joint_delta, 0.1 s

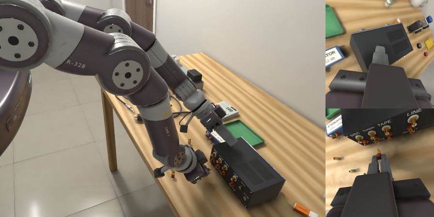R joints -9 72 32 59 -20 -26 27, 604 -65 36, 62 26 -74, 14 -97 -22, 10. L joints -11 94 -3 49 -74 -26 77, 706 -30 113, 59 -55 -60, -43 -84 34, 0. Torso joints 853. Camera 314 -551 637, 24 79 -56, 96 -26 5

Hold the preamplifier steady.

R500499500500500499499490 L500500501500502500499500
